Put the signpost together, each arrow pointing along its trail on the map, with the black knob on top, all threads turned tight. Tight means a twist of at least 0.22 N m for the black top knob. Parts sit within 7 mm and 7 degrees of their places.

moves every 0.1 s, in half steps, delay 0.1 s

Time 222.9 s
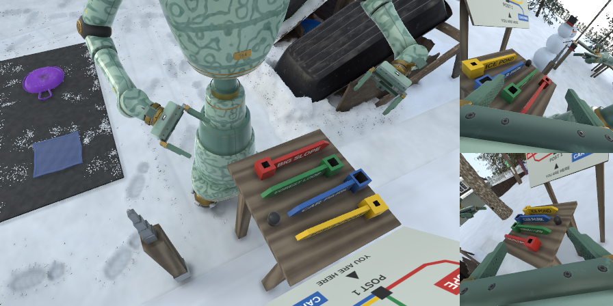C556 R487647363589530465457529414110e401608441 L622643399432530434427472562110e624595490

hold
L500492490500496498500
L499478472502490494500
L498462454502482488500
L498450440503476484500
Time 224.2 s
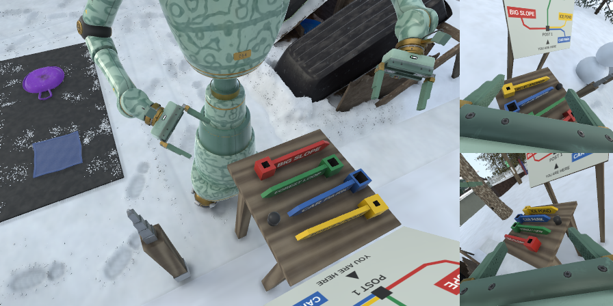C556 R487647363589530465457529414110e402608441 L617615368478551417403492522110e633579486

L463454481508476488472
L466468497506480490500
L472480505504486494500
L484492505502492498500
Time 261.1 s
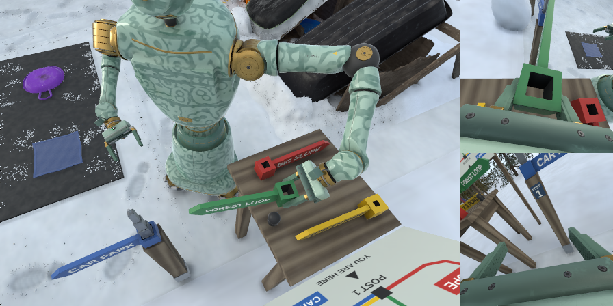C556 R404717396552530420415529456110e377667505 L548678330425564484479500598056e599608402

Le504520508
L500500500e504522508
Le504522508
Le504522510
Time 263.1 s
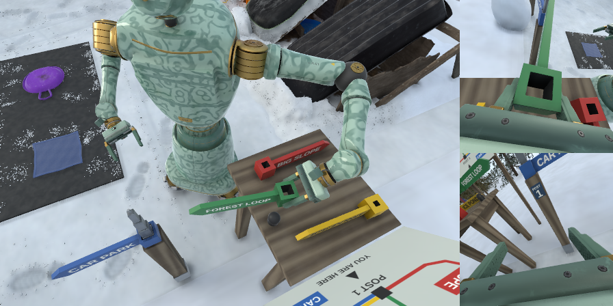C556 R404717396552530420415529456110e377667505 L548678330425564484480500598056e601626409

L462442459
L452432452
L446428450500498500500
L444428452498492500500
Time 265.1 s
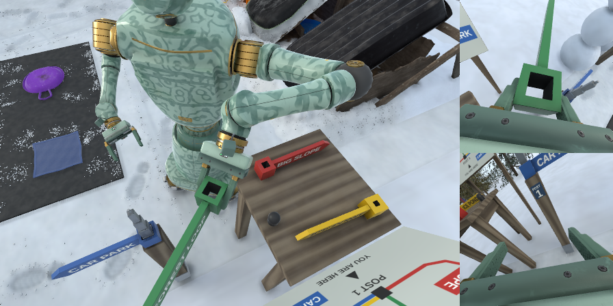C556 R404717396552530420415529456110e377667505 L494635308470565430408500540056e579598371

L447498530498464502500e408442458
L447502532500466502500e403446464
L449504536500466502500e395450470
L451504538500466500500e389458476
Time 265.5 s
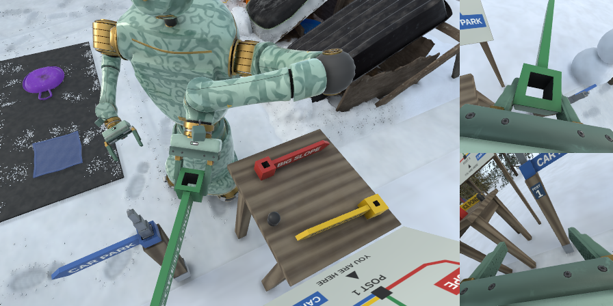C556 R404717396552530420415529456110e377667505 L483635314489564424401500514056e560585362

L454508540500466500500
L456510540498466500500
L456512542498466500500
L458512544500466500500
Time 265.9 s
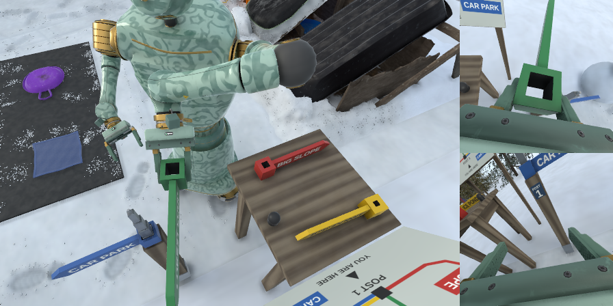C556 R404717396552530420415529456110e377667505 L473637322510564424401500486056e535577358

L464512539500472500500
L471512533498476500500
L479510527498482500500
L483506521500488500500
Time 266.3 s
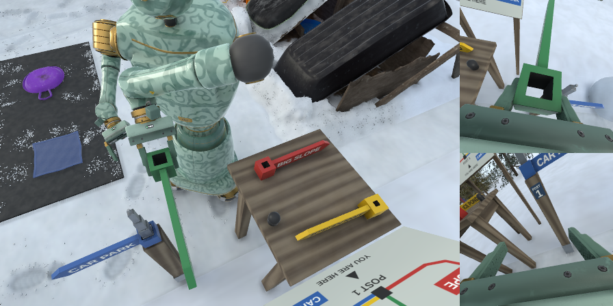C556 R404717396552530420415529456110e377667505 L465640330528564428407500464056e515575359

L490502512500494500500
hold
hold
L487496476
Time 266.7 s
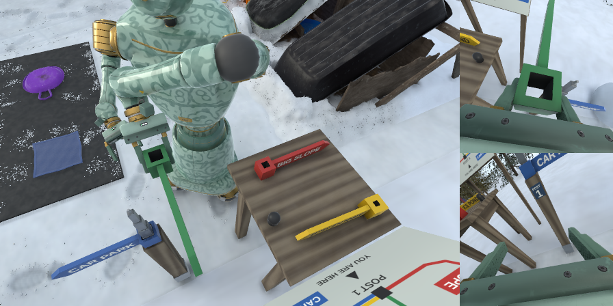C556 R404717396552530420415529456110e377667505 L462641333532564430409500458056e510576359

L470496453498498498500
L457498436
L453498428
L455498430
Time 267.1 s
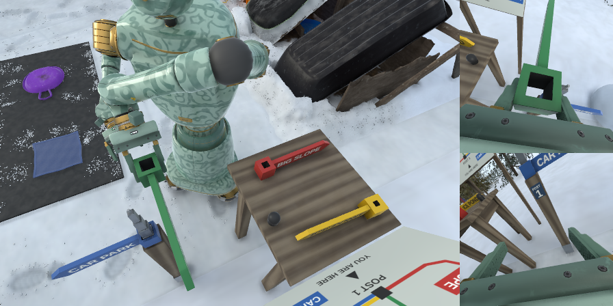C556 R404717396552530420415529456110e377667505 L457641325533564431410501457056e506578359

L460498438
L466498449
L474500459
L481508471
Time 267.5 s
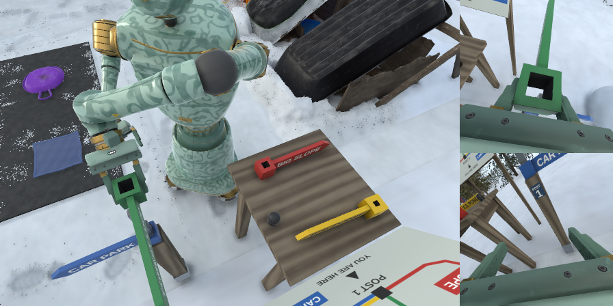C556 R404717396552530420415529456110e377667505 L449641312533564431410501457056e499584358

L485518479
L491528486
L498540494
L500552500
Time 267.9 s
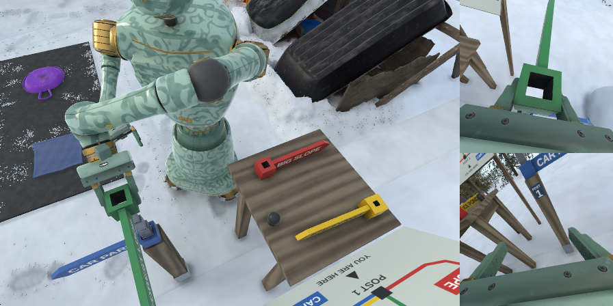C556 R404717396552530420415529456110e377667505 L445645306533564430410500457056e495589357

L500564500
L500576500498500500500
L500582500
L500580502
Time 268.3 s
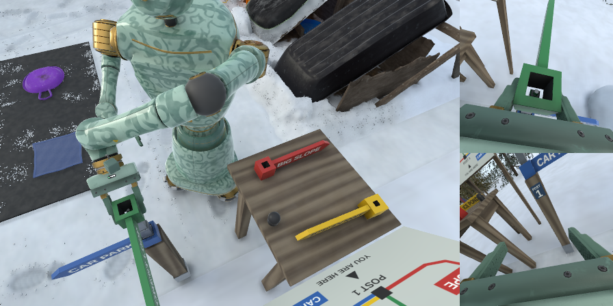C556 R404717396552530420415529456110e377667505 L445656305533564430409500458056e493597354

L500572502
L500558500
L502544502
L502530502
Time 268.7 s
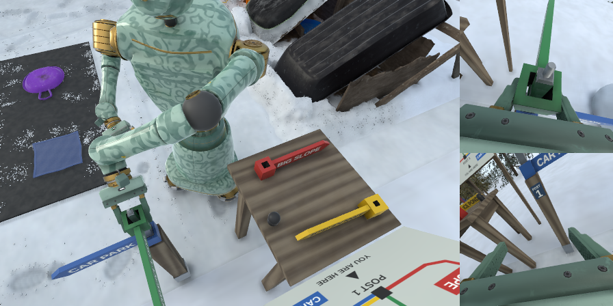C556 R404717396552530420415529456110e377667505 L445675305533563430409500457056e491607352

L500522502
L500522500
L500526500
L502532500
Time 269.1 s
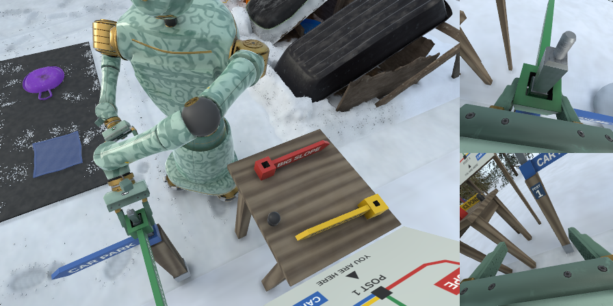C556 R404717396552530420415529456110e377667505 L445681306533564430409500458056e490611352

L500540498
L500538498
L500536498
L500528498
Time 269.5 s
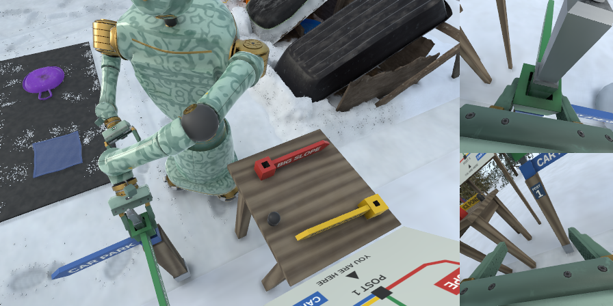C556 R404717396552530420415529456110e377667505 L445689306533564430409500458056e489617352

L502518498
L502508498
hold
hold
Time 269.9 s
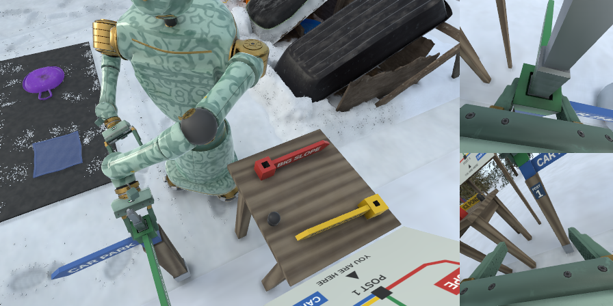C556 R404717396552530420415529456110e377667505 L445694306533563430409500458056e488621352

hold
L500498500
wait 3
L500500500500500500526
hold
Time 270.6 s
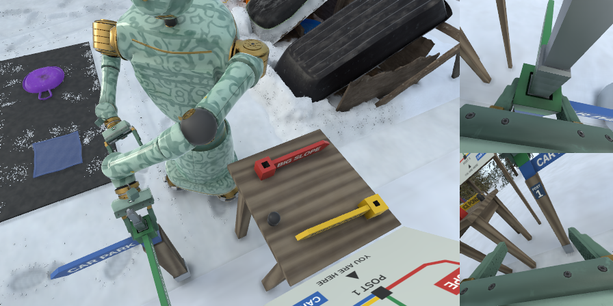C556 R404717396552530420415529456110e377667505 L445694306533563430409500458056e488621352

hold
hold
L498494506
L493482520
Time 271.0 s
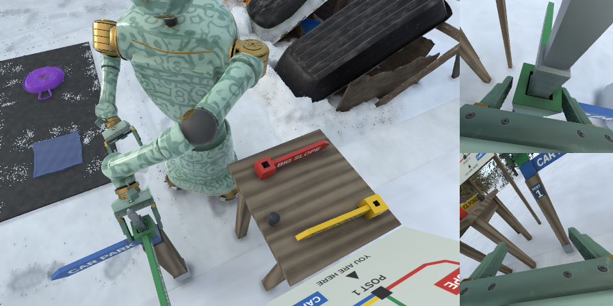C556 R404717396552530420415529456110e377667505 L445694306533563430409500458082e488621352

L483466537
L476450553
L470442563
L471440567
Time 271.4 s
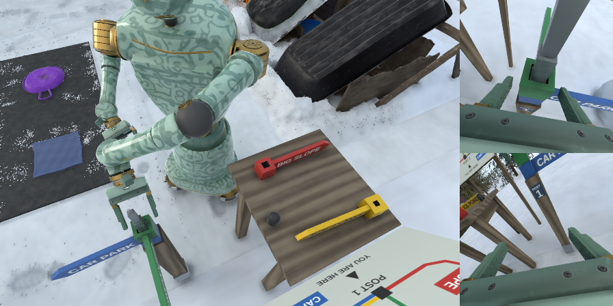C556 R404717396552530420415529456110e377667505 L441686315532563430409500458082e486615354

L471442565
L474448557
L478458547500500500464
L483468535
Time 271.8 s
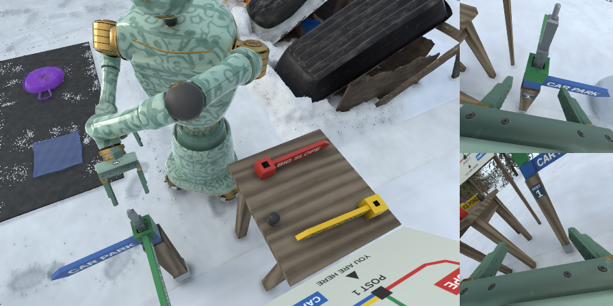C556 R404717396552530420415529456110e377667505 L434674328532563430409500458082e481605359

L491478524
L496490512
hold
hold
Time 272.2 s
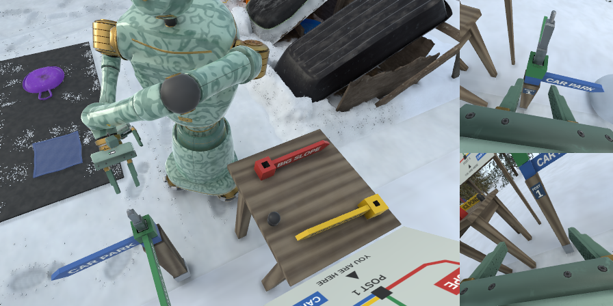C556 R404717396552530420415529456110e377667505 L433670332532563430409500458046e479602361

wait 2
B499501501
B493506504
B485513509
L504496504 B476521514
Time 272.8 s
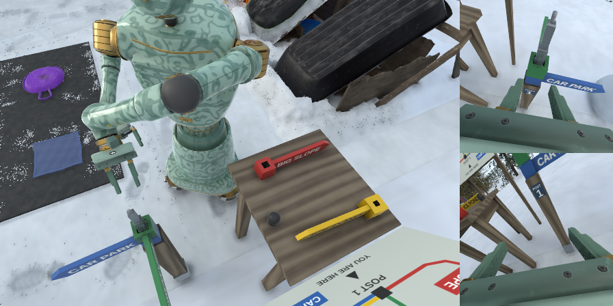C556 R405717397552530420415529455110e378667505 L434671332533563430410500457046e480602362

B468527519
B462532522
B458534524
B456536526
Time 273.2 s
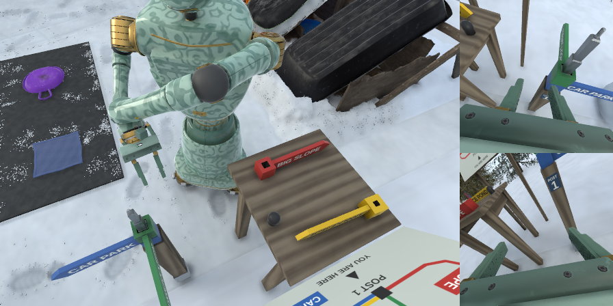C556 R422717403556530423418529451110e389667510 L455670341537563432412500453046e499602373

B457536526
B459535524
B463531521
B470525518
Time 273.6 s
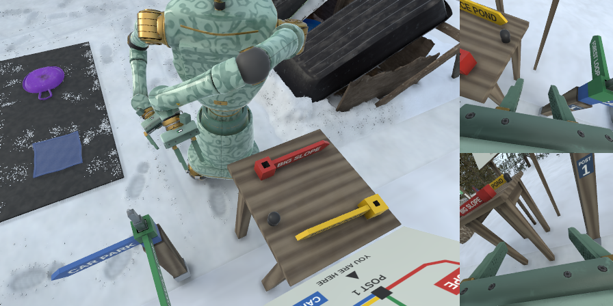C556 R446717415562530428422529445110e405667519 L483670355541563435416500446046e525602390

B477519514
B486512508
hold
hold
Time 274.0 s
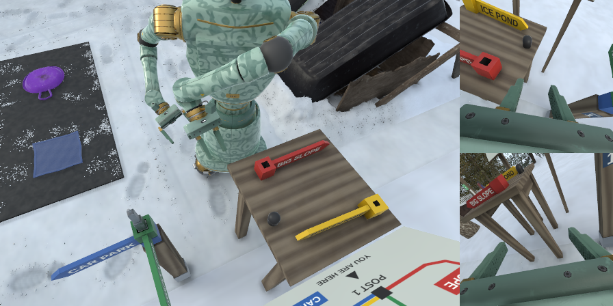C556 R458717422565530430424529442110e413667524 L498670363544563436418500443046e539602401

hold
hold
hold
hold
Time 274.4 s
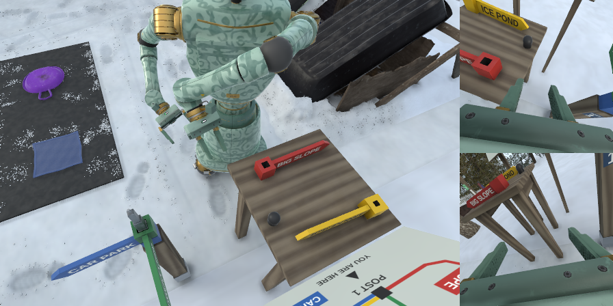C556 R459717422565530430424529442110e413667524 L498670364544563437418500443046e538602401

L502498500500502500500
L508486498500508500500
L518474495500516500500
L528462491502526500500
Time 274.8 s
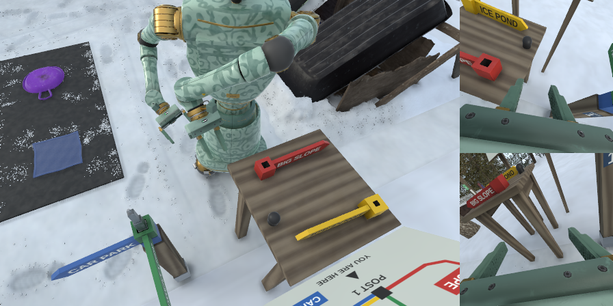C556 R459717422565530430424529442110e413667524 L499669363543563435417500445046e540600400

L534452489502532502500
L536448487502534502500
L538446489502536500500
L540444488502538500500
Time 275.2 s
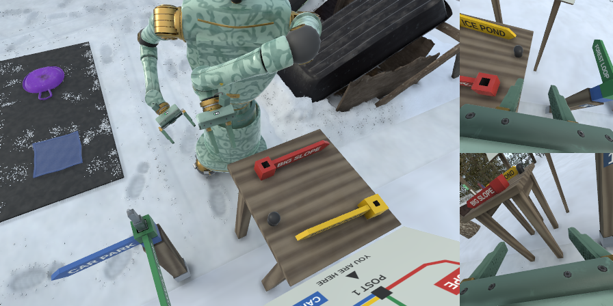C556 R459717422565530430424529442110e413667524 L505661361529564429408499461046e556591398

L540446490502538500500
L540448490502536500500
L540448490502536500500
L540448490502536500500
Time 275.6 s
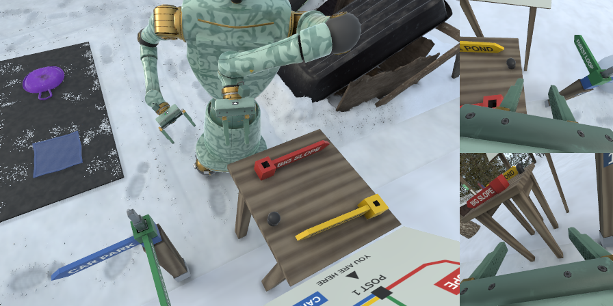C556 R459717422565530430424529441110e413667524 L514648359506566425400500493046e578585399

L544448492502536500500
L544450492502536500500
L544452494502538500500
L546452496502538500500
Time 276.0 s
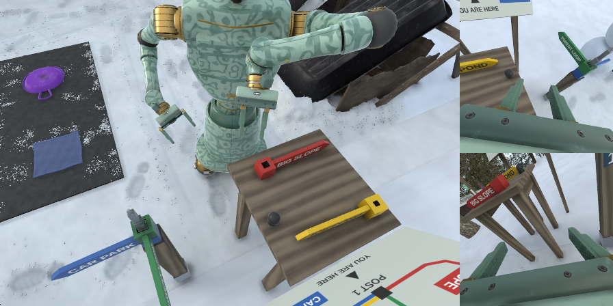C556 R459717422565530430424529441110e413667524 L523637357485567427402500520046e602585405

L548454496502538498500
L552460498502538498500
L554468502502538498500
L554492508502538498500
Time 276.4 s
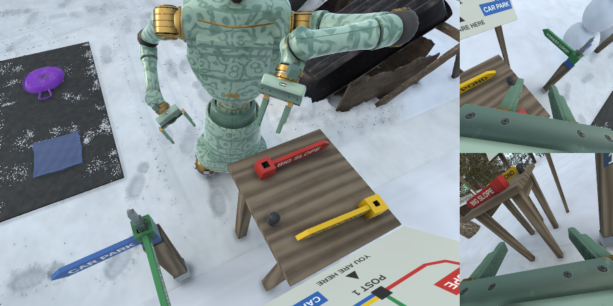C556 R459717422565530430424529441110e413667524 L532628356468568434410500544046e621590415

L551516514502538500500e558540546
L543540520502538500500
L533552525502538498500
L525562525502538496500
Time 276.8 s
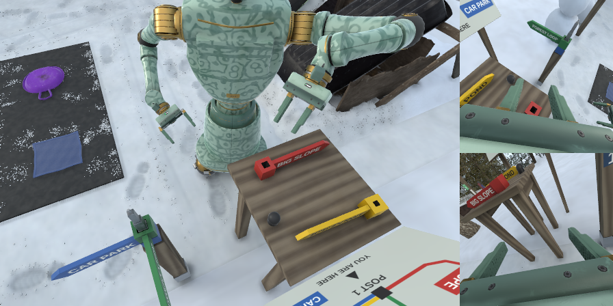C556 R459717422565530430424529442110e413667524 L544628358451568446426499567046e634599425

L521566525500538498500
L519570527500536498500
L521578531502532498500
L521588531502520498500
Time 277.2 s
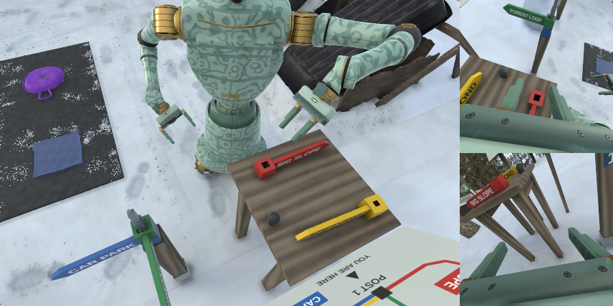C556 R459717422565530430424529442110e413667524 L550644364438570464450500587046e640609430

L523596529500508500500
L521598529
L521598529e511524522
L517590527
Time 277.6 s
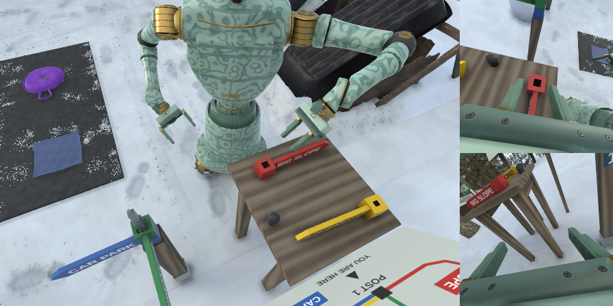C556 R459717422565530430424529442110e413667524 L554664371435570470458500591046e644617435

L515576523
L511562520
L509546514
L504524508
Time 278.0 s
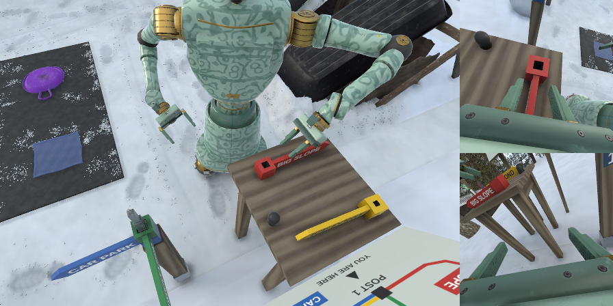C556 R459717422565530430424529442110e413667524 L558682376435570470458500591046e646622438

hold
hold
L500498500
L498500498
L492512494
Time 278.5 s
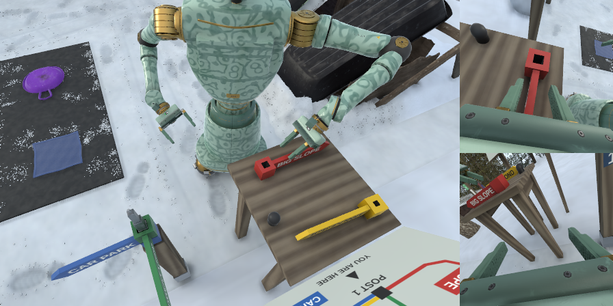C556 R459717422565530430424529442110e413667524 L558685377435570470458500591046e646623438

L484526491
L478538489500500498500
L475542487
L477540487
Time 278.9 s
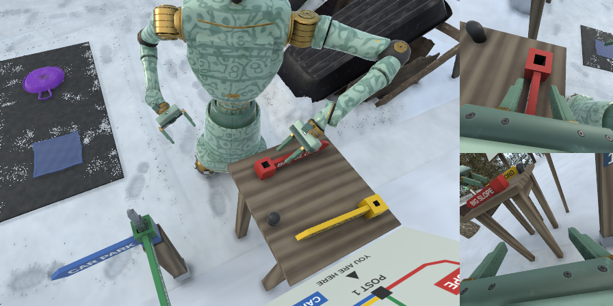C556 R459717422565530430424529442110e413667524 L555690375435570470458500591046e643624433

L480532491
L486524495
L492514494
L496506498
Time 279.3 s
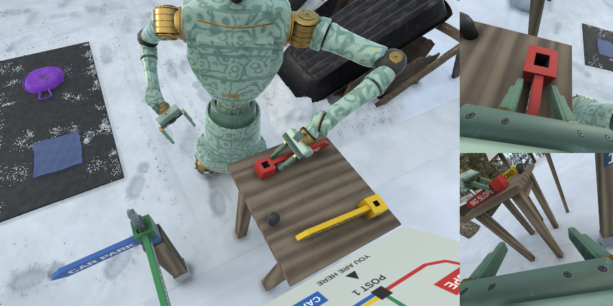C556 R459717422565530430424529442110e413667524 L551697373436570470458500591046e639627427

hold
L500500500
L500500500500500500460
L500498500500500500460
L500498502500500500460
